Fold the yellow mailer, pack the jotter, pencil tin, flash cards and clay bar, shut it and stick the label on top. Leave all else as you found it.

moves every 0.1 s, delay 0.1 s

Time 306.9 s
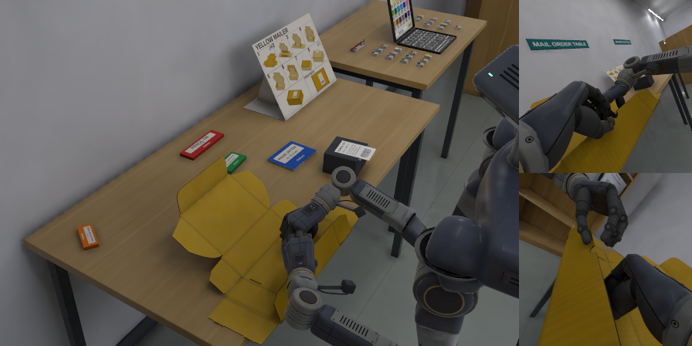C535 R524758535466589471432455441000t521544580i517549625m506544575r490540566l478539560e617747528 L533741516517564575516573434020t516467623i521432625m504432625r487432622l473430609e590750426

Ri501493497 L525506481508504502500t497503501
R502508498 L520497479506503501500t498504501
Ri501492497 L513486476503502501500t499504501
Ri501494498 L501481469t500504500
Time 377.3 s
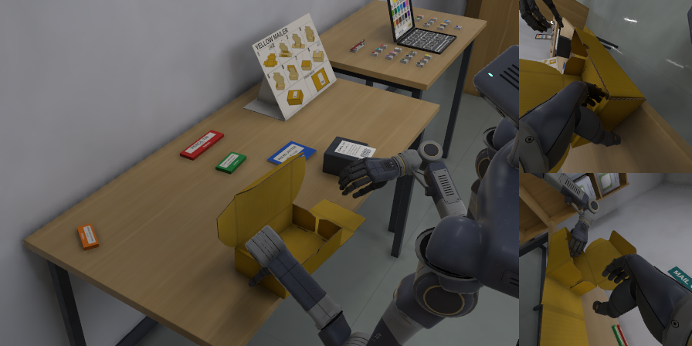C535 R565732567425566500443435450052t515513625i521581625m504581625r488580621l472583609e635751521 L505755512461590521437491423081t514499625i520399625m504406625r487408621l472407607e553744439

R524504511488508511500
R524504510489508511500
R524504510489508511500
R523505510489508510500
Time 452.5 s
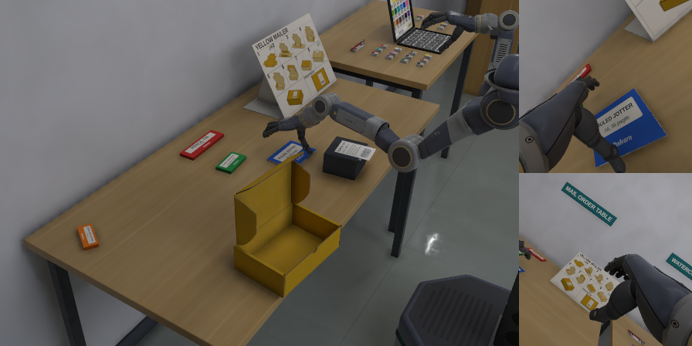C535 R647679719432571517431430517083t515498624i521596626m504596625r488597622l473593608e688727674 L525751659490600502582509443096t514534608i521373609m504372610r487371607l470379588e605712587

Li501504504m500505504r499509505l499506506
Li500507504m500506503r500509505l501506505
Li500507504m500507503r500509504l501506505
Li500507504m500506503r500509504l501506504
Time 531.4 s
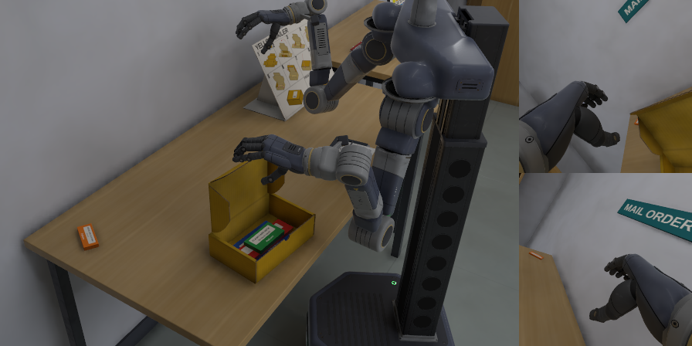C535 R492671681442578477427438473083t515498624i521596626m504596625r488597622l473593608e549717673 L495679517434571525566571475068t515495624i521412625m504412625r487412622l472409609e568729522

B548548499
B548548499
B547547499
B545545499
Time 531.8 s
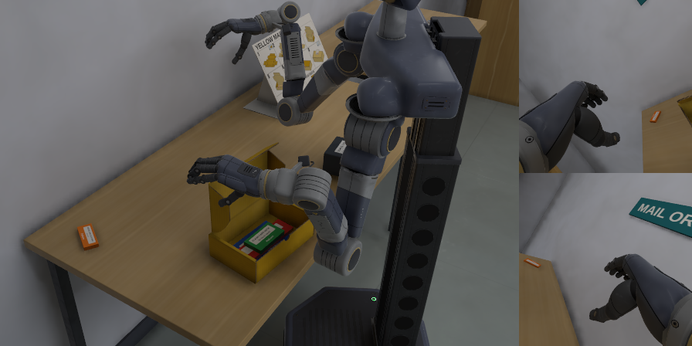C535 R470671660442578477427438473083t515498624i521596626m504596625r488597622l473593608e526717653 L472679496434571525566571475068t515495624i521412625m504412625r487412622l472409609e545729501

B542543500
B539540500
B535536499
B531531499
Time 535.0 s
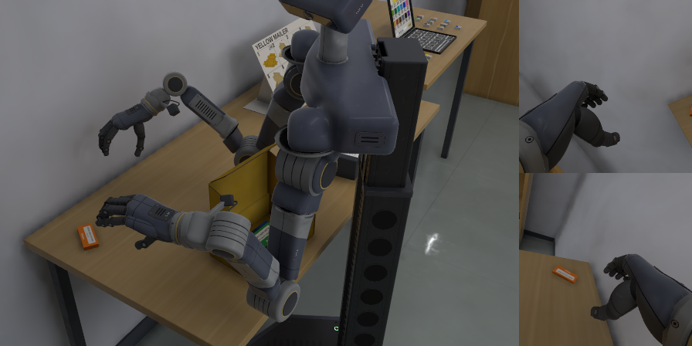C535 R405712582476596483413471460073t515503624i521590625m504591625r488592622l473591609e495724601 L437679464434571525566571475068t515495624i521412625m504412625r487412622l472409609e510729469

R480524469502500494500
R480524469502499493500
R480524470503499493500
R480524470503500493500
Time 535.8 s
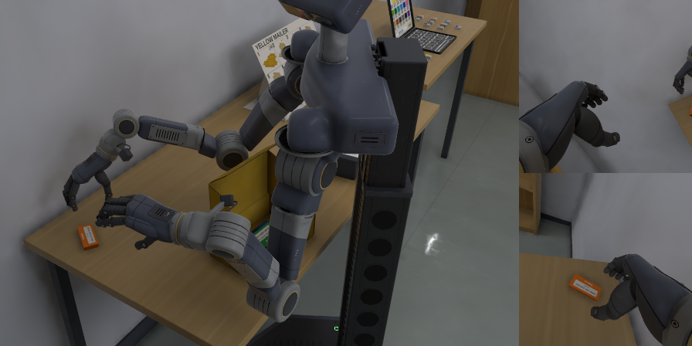C535 R387735554499600492410495456073t515503624i521590625m504591625r488592622l473591609e480713592 L437679464434571525566571475068t515495624i521412625m504412625r487412622l472409609e510729469

hold
hold
hold
hold
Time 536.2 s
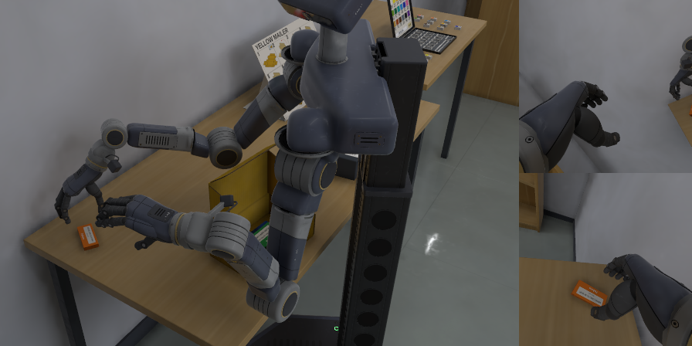C535 R384739550502600493410498456073t515503624i521590625m504591625r488592622l473591609e477710589 L437679464434571525566571475068t515495624i521412625m504412625r487412622l472409609e510729469

hold
hold
hold
hold
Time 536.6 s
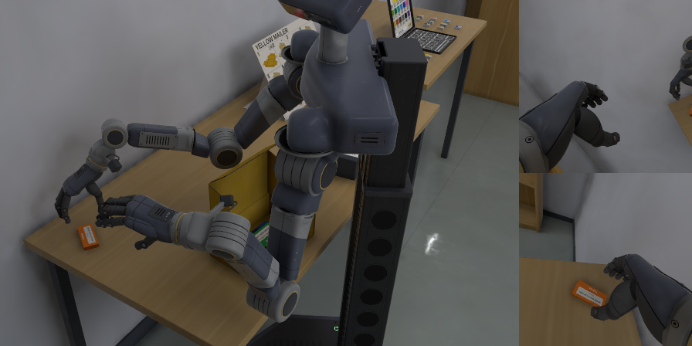C535 R384739550501600493410498456073t515503624i521590625m504591625r488592622l473591609e477710589 L437679464434571525566571475068t515495624i521412625m504412625r487412622l472409609e510729469

R500515501
R499530501
R500534501
R501530501
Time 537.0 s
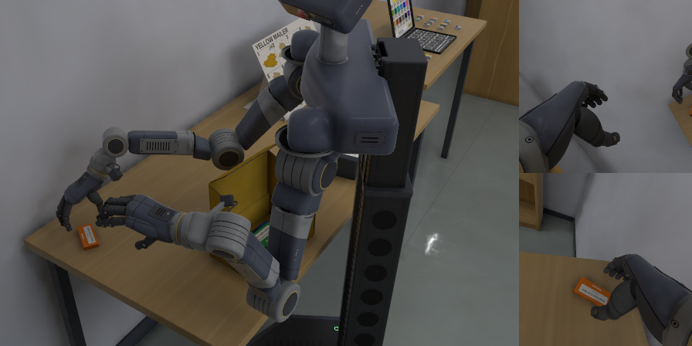C535 R384749550502600493410498456073t515503624i521590625m504591625r488592622l473591609e479712589 L437679464434571525566571475068t515495624i521412625m504412625r487412622l472409609e510729469

R501524501
R501517501
R501509500
hold
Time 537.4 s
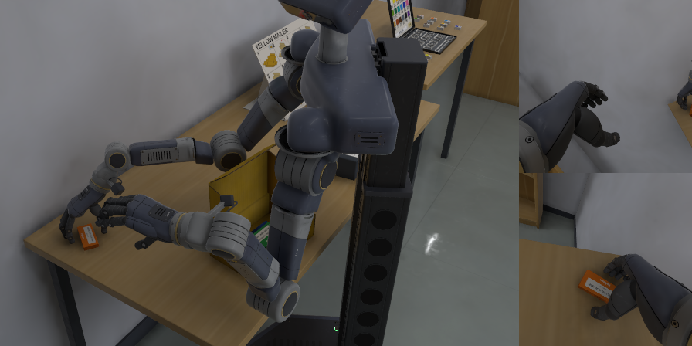C535 R384757550501600493410498456073t515503624i521590625m504591625r488592622l473591609e480713589 L437679464434571525566571475068t515495624i521412625m504412625r487412622l472409609e510729469

hold
Rt501505500i500496500m500496500r500496500l500496501
Rt501506500i500495500m500495500l500495501
R502500501i500495500r500495500l499497500
Rt500506500i500495500m500495500r500495500l499501499
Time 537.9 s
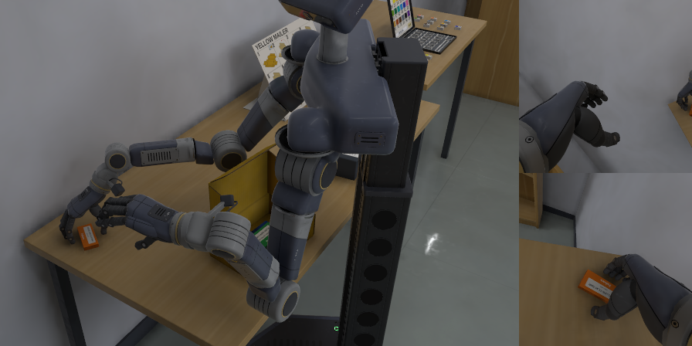C535 R384757550501600493410498456068t515505624i521587625m504588625r488589622l474585610e480713589 L437679464434571525566571475068t515495624i521412625m504412625r487412622l472409609e510729469

Rt500506500i500495500m500495500r500495500l499503498
Ri500495500m500495500r500495500l499503498
Rt500505500i500495500m500495500r500495500l499508498
Rt500505500i500495500m500495500r500495500
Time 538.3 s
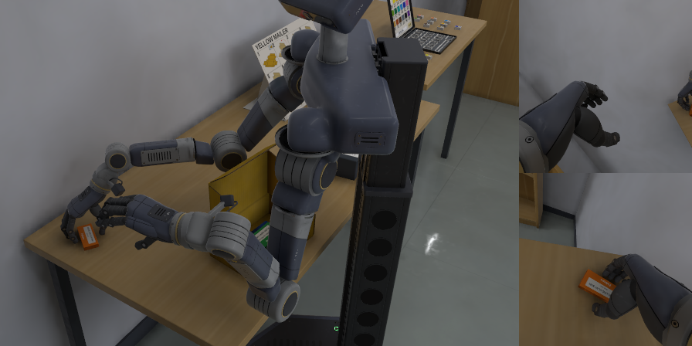C535 R384757550501600493410498456057t515510624i521581625m504583625r488583622l473582611e480713589 L437679464434571525566571475068t515495624i521412625m504412625r487412622l472409609e510729469

Rt500505500i500495500m500495500r500495500
Rt500505500i500495500m500495500r500495500
Rt500505500i500495500m500495500r500495500
Ri500495500m500495500r500495500
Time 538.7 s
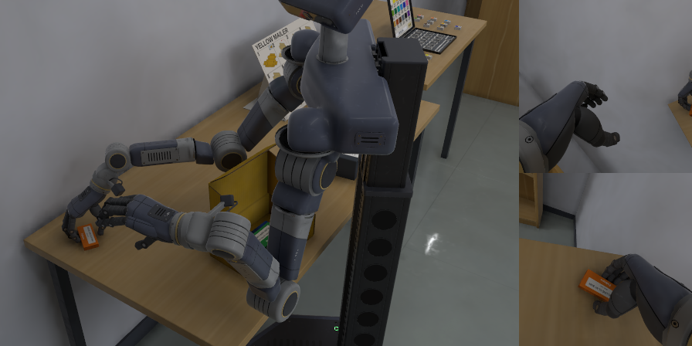C535 R384757550501600493410498456047t515514624i521575625m504577625r488577622l472590609e480713589 L437679464434571525566571475068t515495624i521412625m504412625r487412622l472409609e510729469

Rt500504500i500495500m500495500r500495500
Rt500504500i500495500m500495500r500495500
Rt500504500i500495500m500495500r500495500
Rt501500500i501500500m500496500r500495500
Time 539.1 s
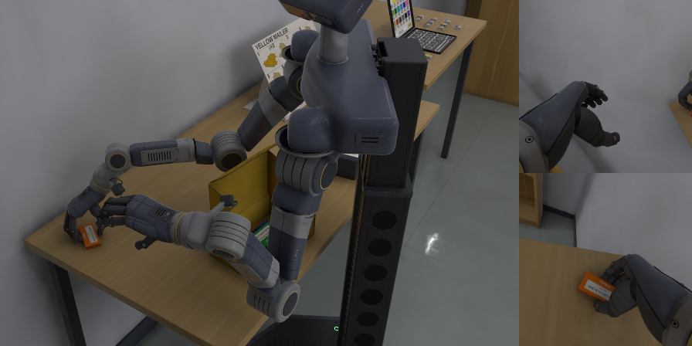C535 R384757550501600493410498456039t515516624i521570626m504571625r488570622l472590609e480713589 L437679464434571525566571475068t515495624i521412625m504412625r487412622l472409609e510729469

Ri500501500m500495500r500499500
Rt500503500i500497499m499500500r500499500
Rt500508499i500494499r500498499
Rt500513498i500493498m500499499
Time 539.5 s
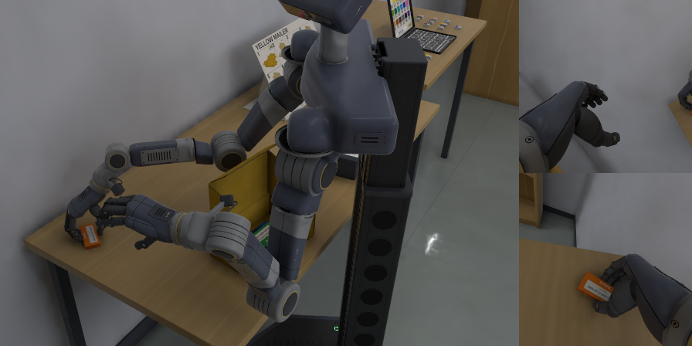C535 R384757550501600493410498456038t515515624i521568625m504568625r488568622l472590609e480713589 L437679464434571525566571475068t515495624i521412625m504412625r487412622l472409609e510729469

Rt500514498
Rm501497499
Ri500493499
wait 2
R501491501
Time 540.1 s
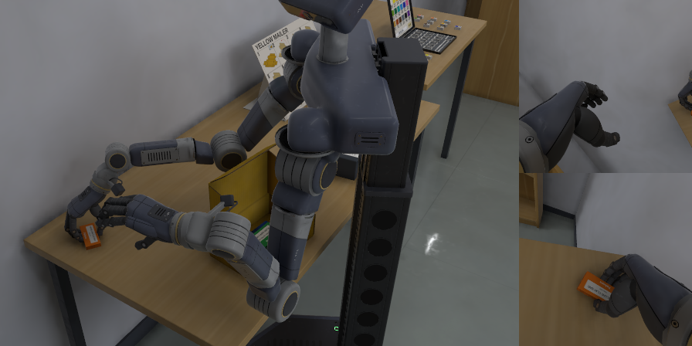C535 R384757550502600493410498456036t515517624i521567626m504568625r488567622l472590609e480713589 L437679464434571525566571475068t515495624i521412625m504412625r487412622l472409609e510729469

R501480501
R500467500
R500458501
R497454507501496499500
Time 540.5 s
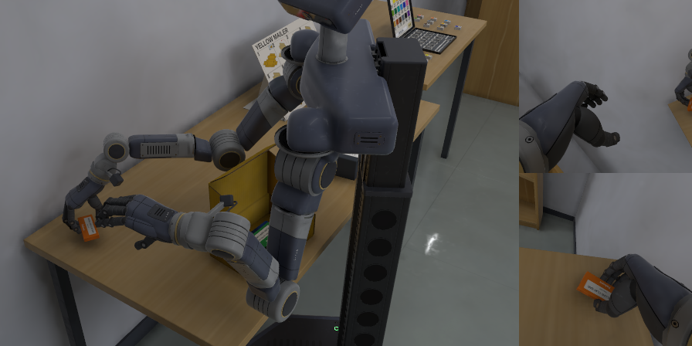C535 R384747550501600493410498456036t515517624i521567626m504568625r488567622l472590609e479712589 L437679464434571525566571475068t515495624i521412625m504412625r487412622l472409609e510729469

R493454513501491498500
R489454519500486497500
R488456523500483496500
R492461527500484497500
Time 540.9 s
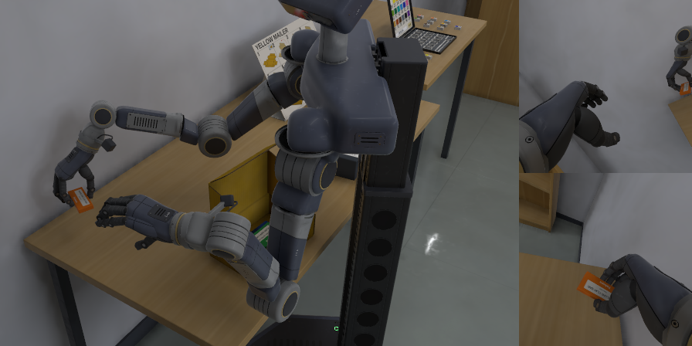C535 R380727556506600495418502442036t515517624i521567626m504568625r488567622l472590609e470702591 L437679464434571525566571475068t515495624i521412625m504412625r487412622l472409609e510729469

R499469530500487498500
R512486536499493501500
R523503542497497503500
R529512545496499503500
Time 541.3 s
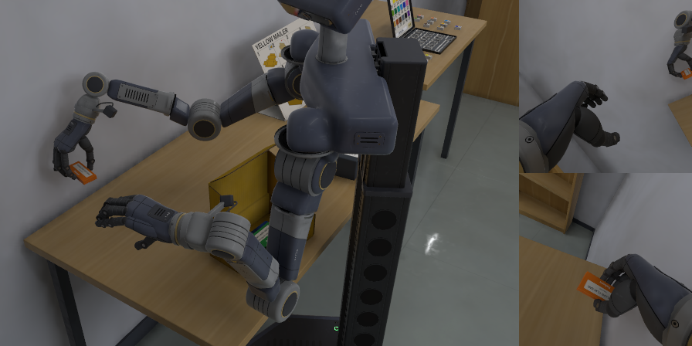C535 R381717571507600495429502430036t515517624i521567626m504568625r488567622l472590609e464693597 L437679464434571525566571475068t515495624i521412625m504412625r487412622l472409609e510729469

R530511545496500504500
R529511544497500504500
R529511544497500503500
R529511544497500503500
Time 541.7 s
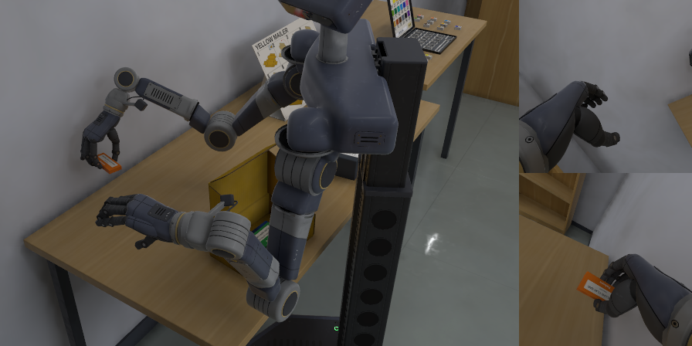C535 R393722590501599489430493429036t515517624i521567626m504568625r488567622l472590609e475707606 L437679464434571525566571475068t515495624i521412625m504412625r487412622l472409609e510729469

R529511544497499504500
R529511544497499504500
R527510541497500503500
R517506525498500501500
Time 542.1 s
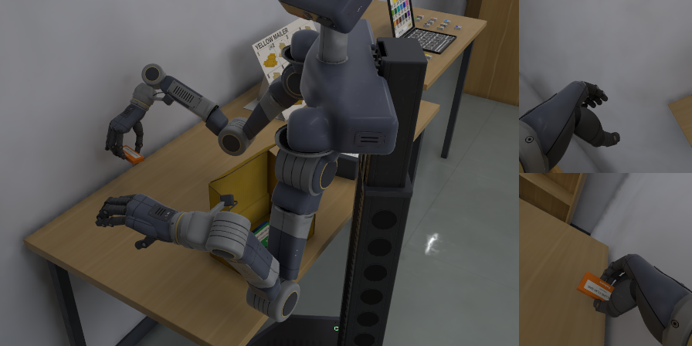C535 R405728610495599484431485429036t515517624i521567626m504568625r488567622l472590609e485715613 L437679464434571525566571475068t515495624i521412625m504412625r487412622l472409609e510729469

hold
hold
R500499499
hold
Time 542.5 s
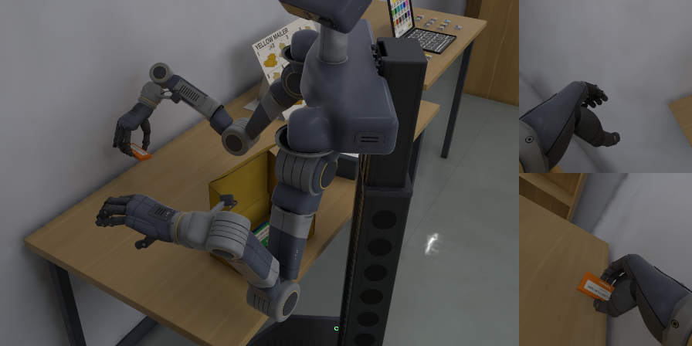C535 R408729614495598483431484429036t515517624i521567626m504568625r488567622l472590609e488716615 L437679464434571525566571475068t515495624i521412625m504412625r487412622l472409609e510729469

hold
B498501498
B492504492
B484508483
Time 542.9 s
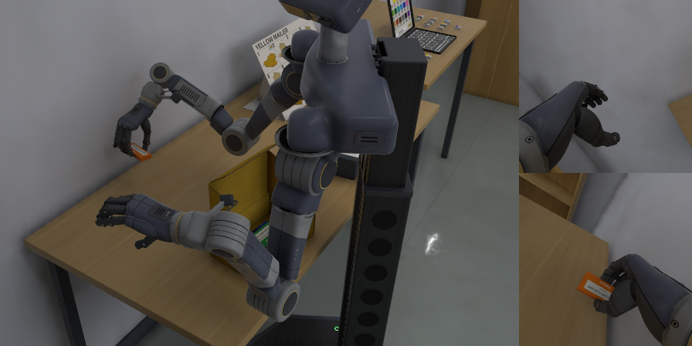C535 R409729615495598483430485430036t515517624i521567626m504568625r488567622l472590609e488716615 L437679465434571525566571474068t515495624i521412625m504412625r487412622l472409609e510729469

R503497499500500501500 B475513474
B467518466
B460522459
B454525453
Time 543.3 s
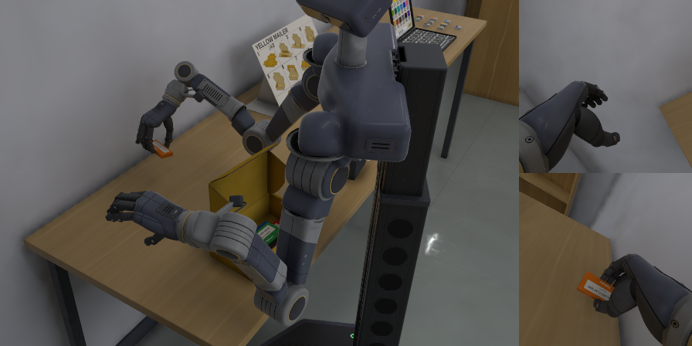C535 R428729620493598484425484436036t515517624i521567626m504568625r488567622l472590609e504717613 L442679468437571531563571469068t515495624i521412625m504412625r487412622l472409609e515729466

B450528448
B446531444
B444533441
R501499498 B442533439
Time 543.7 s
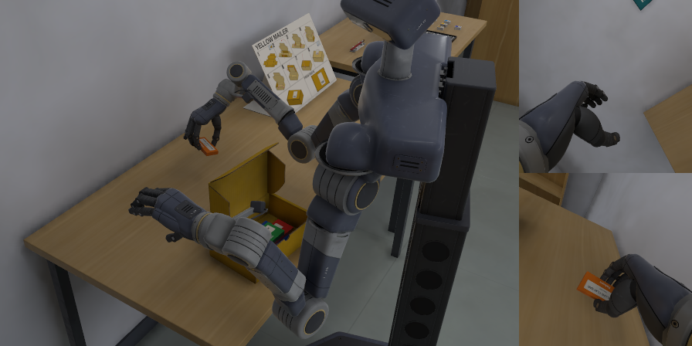C535 R464729624490598485415484450036t515517624i521567626m504568625r488567622l472590609e536716605 L453679471443571541557571459068t515495624i521412625m504412625r487412622l472409609e524729458

B442533439
B443533440
B446532443
B449529446
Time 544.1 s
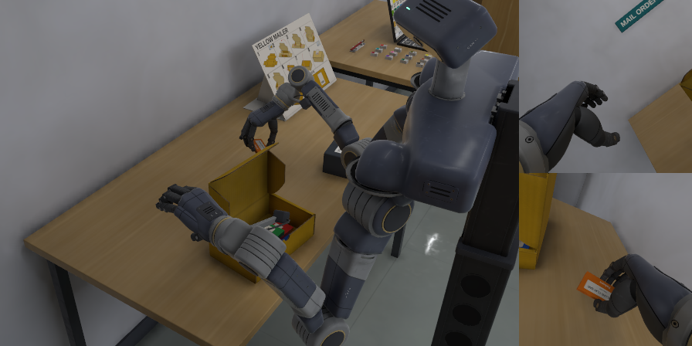C535 R505729620487598487407484467036t515517624i521567626m504568625r488567622l472590609e573717589 L466679473451571551549571449068t515495624i521412625m504412625r487412622l472409609e533729447

B454526451
B459523457
B465519464
B473514472
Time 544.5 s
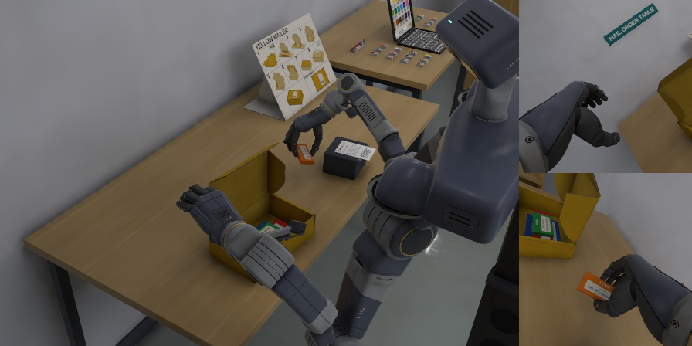C535 R536729613486598489403484480036t515517624i521567626m504568625r488567622l472590609e600716571 L476679473459571558541571442068t515495624i521412625m504412625r487412622l472409609e539729437

B481510480
B489506488
hold
hold
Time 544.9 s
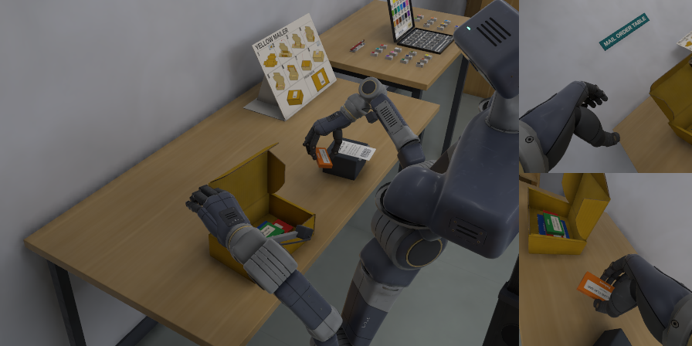C535 R547728609485598490402484486036t515517624i521567626m504568625r488567622l472590609e610716562 L479679472462571560537571440068t515495624i521412625m504412625r487412622l472409609e540729432

hold
hold
hold
Rt499513498i499492498m500498500
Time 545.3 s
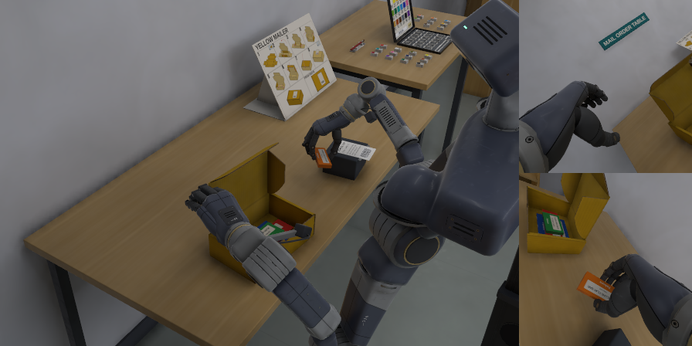C535 R546729610485598490402484485036t515517624i521567626m504568625r488567622l472590609e610716562 L479679473462571560537571440068t515495624i521412625m504412625r487412622l472409609e540729432

hold
hold
hold
hold
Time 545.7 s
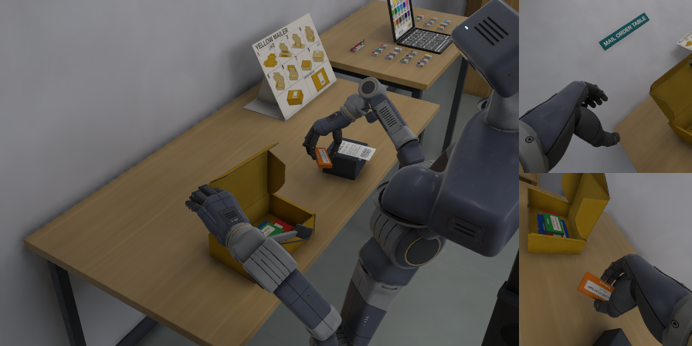C535 R547729609485598490402484485036t514517624i521567626m504568625r488568622l472590609e611717562 L479679473462571560538571440068t515495624i521412625m504412625r487412622l472409609e541729432

R502498476499506502500
R503497454499513504500
R504496445499515505500
R504495445498514505500
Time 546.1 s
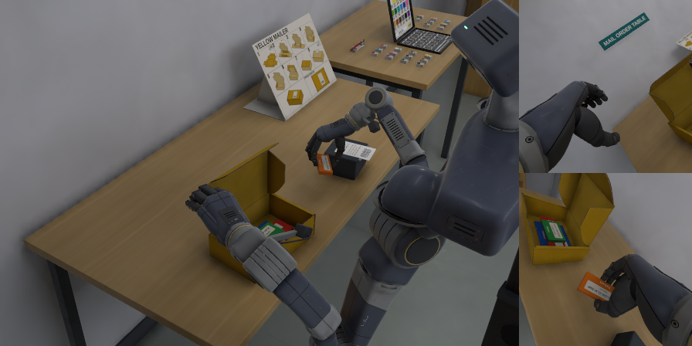C535 R547728597480598491402480498036t514517624i521567626m504568625r488568622l472590609e613723552 L479679473462571560538571440068t515495624i521412625m504412625r487412622l472409609e541729432

R504496447498514504500
R502497448498514504500
R496497450498514502500
R490498452498514499500
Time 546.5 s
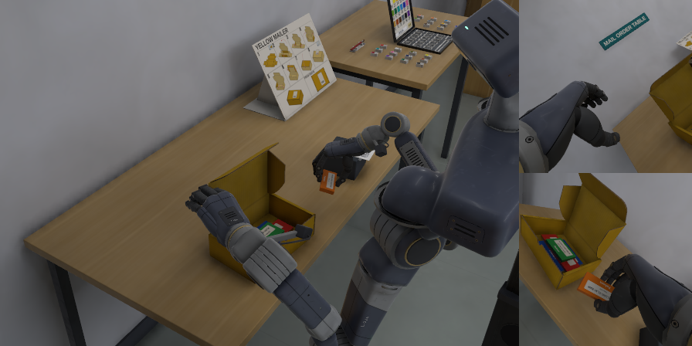C535 R548727573473596494405475520036t514517624i521567626m504568625r488568622l472590609e624732530 L479679472462571560538571440068t515495624i521412625m504412625r487412622l472409609e541729432

R482499455498513496500
R477500458498512493500
R475500459498513492500t501512498r500499500
R475500459498513493500
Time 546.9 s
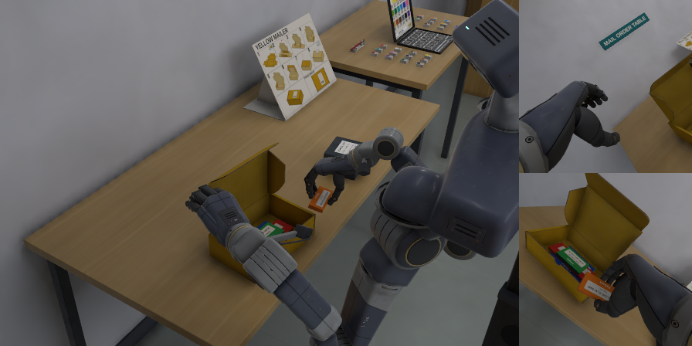C535 R540727553479598496410482539036t514517624i521567626m504568625r488568622l472590609e629733524 L479679472462571560538571440068t515495624i521412625m504412625r487412622l472409609e540729432

R475501459498513493500
R475500460497514493500
R475500462497513493500
R474501469498511494500
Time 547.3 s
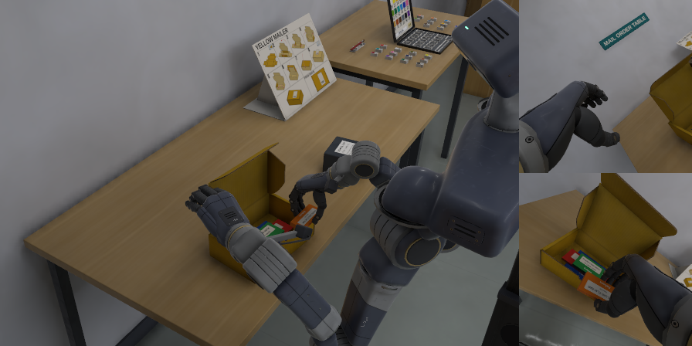C535 R527727533491600496420495559036t514517624i521567626m504568625r487568622l472590609e611730528 L479679472462571560538571440068t515495624i521412625m504412625r487412622l472409609e541729432

R472503493499507496500
R470504517
R469505529
R470507530
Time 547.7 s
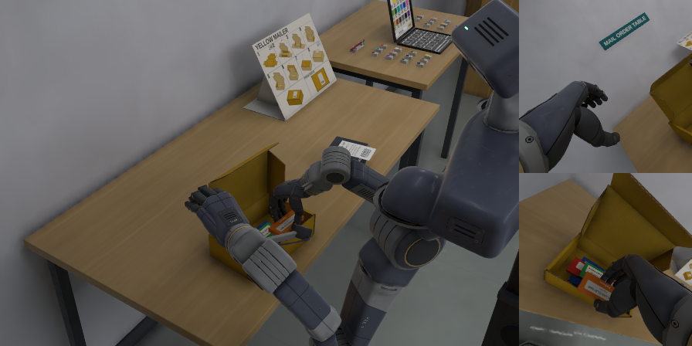C535 R515729534495600496423499564036t515517624i521567626m504568625r487568622l472590609e602726530 L479679472462571560538571440068t515495624i521412625m504412625r487412622l472409609e541729432

R476513525
R483520518
R491528510
R498533504
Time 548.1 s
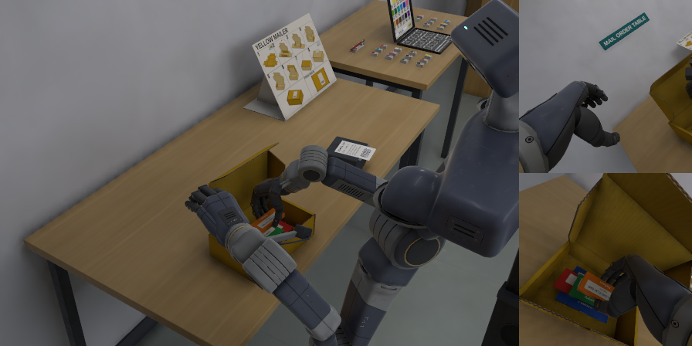C535 R505736543495600496423499564036t515517624i521567626m504568625r487568622l472590609e597723532 L479679472462571560538571440068t515495624i521412625m504412625r487412622l472409609e541729432

R502528501
R502518501
R501508500
hold
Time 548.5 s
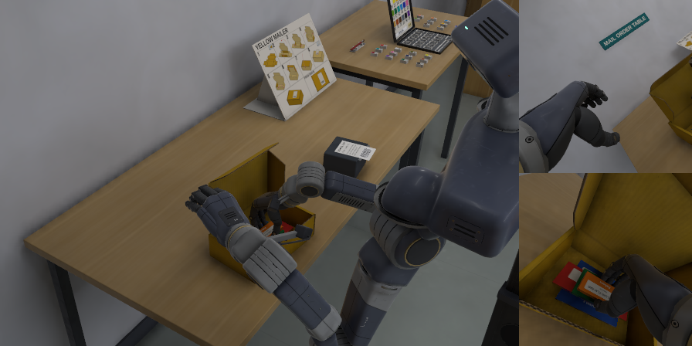C535 R505747544495600496423499564036t515517624i521567626m504568625r487568622l472590609e601725531 L479679472462571560538571440068t515495624i521412625m504412625r487412622l472409609e541729432

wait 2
R502499501t501506499i500496499m500499499
Rt499500500i500499500m500499500r500499500
Rt500499500i500502500m500502500r500502500l500501499
Rt500498500i500503500m500503500r500504500l500503499
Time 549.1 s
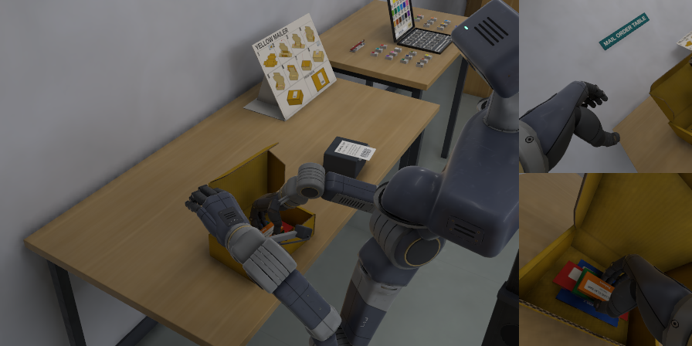C535 R505748544495600496423499564037t515516624i521568626m504568625r488568622l472590609e602726531 L479679472462571560538571440068t515495624i521412625m504412625r487412622l472409609e541729432

Rt500497500i500504500m500505500r500505500l500504498
Rt500493500i500511500m500511500r500511500l500507497
Rt500496500m500509500l500505498
R501500500t501501500l499503499
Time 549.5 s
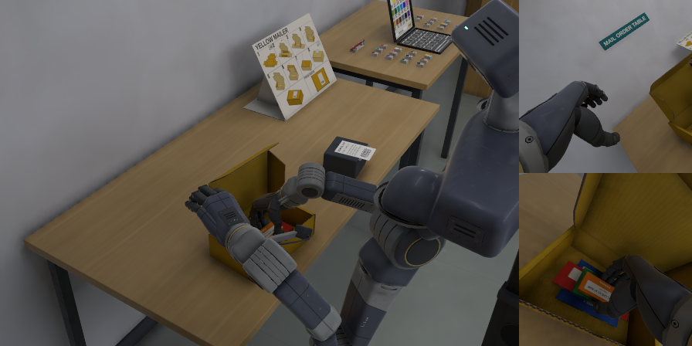C535 R505747544494600496423499564047t514512624i521574626m504574625r488574622l473592608e602726531 L479679472462571560538571440068t515495624i521412625m504412625r487412622l472409609e541729432

Rl499499500
Rl500496502
Rt500501500l500495502
Rl500495501
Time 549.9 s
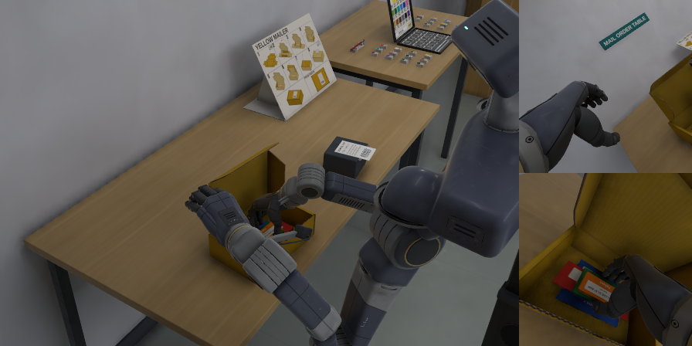C535 R505748544495600496423499564052t515513624i521580626m504580625r487581622l472592608e602726531 L479679472462571560538571440068t515495624i521412625m504412625r487412622l472409609e541729432

Rl500494501
Rl500494500
hold
R501494500
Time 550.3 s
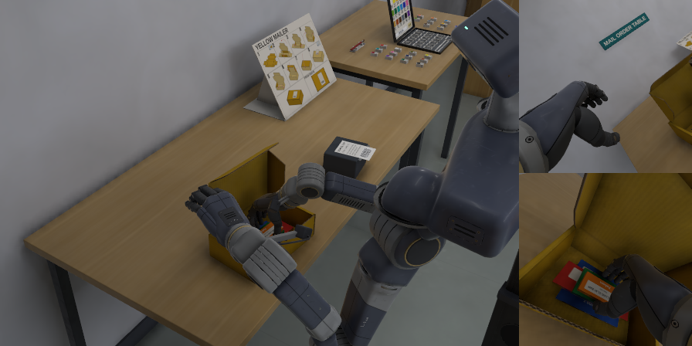C535 R505748544495600496423499564052t515513624i521580626m504580625r487581622l472584609e602726531 L479679472462571560538571440068t515495624i521412625m504412625r487412622l472409609e541729432

R501485500
R502475499
R503468498
R508468494
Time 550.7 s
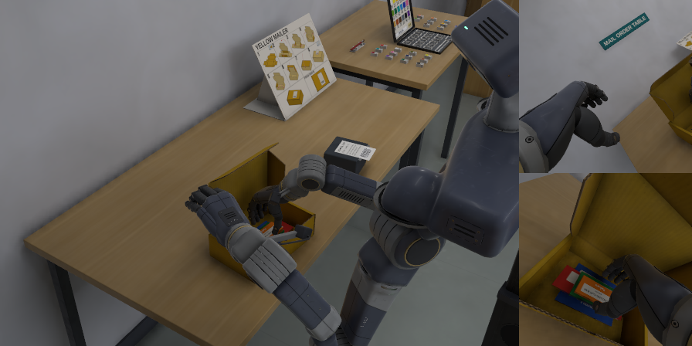C535 R505740544494600496423499564052t515513624i521580626m504580625r487581622l472583609e600724532 L479679472462571560538571440068t515495624i521412625m504412625r487412622l472409609e541729432

R517474487
R525481480
R530489476
R532493474
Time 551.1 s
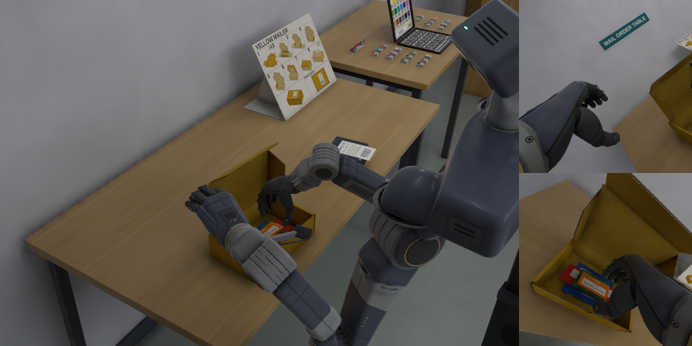C535 R513729537494600496423498564052t515513624i521580626m504580625r487581622l472583609e599724531 L479679472463571560538571440068t515495624i521412625m504412625r487412622l472409609e541729432

R532494473
R525496479
R512498491
hold
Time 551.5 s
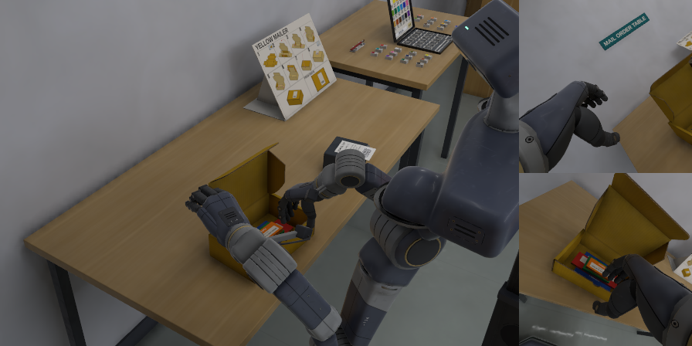C535 R525727527494600496423498564052t515513624i521580626m504580625r487581622l472583609e606728527 L479679472462571560538571440068t515495624i521412625m504412625r487412622l472409609e541729432

hold
R501500500
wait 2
R502500499
hold
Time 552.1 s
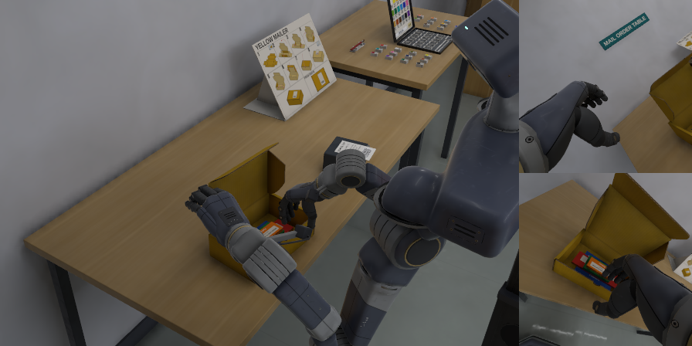C535 R525727527495600496423499564052t515513624i521580626m504580625r487581622l472583609e606728527 L479679472462571560538571440068t515495624i521412625m504412625r487412622l472409609e541729432

hold
hold
R496485498505501505500t500492500i500508500m500509500r500509500l501505500 L502513508500508500500t500491500i500508500m500508500r500508500l500508500
R491471497511501510500t500484500i500517500m500517500r500517500l501512498 L501527515499516500500t500487500i500512500m500512500r500512500l500512500
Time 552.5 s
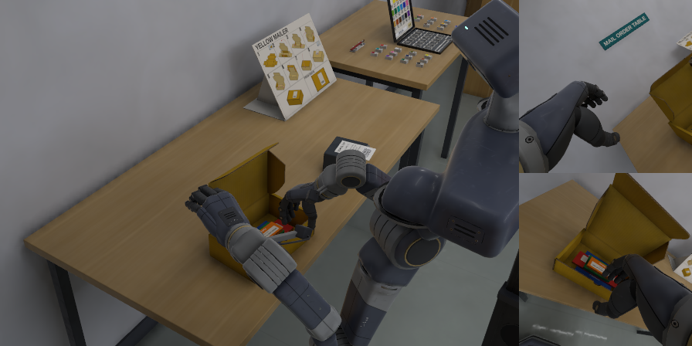C535 R525727527494600497423497564053t515513624i521581626m504581625r487581622l472583609e606728527 L479680473463571560536571439067t515495624i521413625m504412625r487412622l473410609e541729432

R490466496513500512500t500485500 L501532518499519500500t500488500i500512500m500512500r500512500l500511500
R490467497512500511500i500508499l500507498 L501532518499519500500t500489500i500511500m500511500r500511500l500510500
R490467497512501511500l499504498 L501531518499519500500i500505500m500505500r500505500l500505500
R490467497512501511500 L501531519499519501500t500498500i500504500m500504500r500504500l500504500
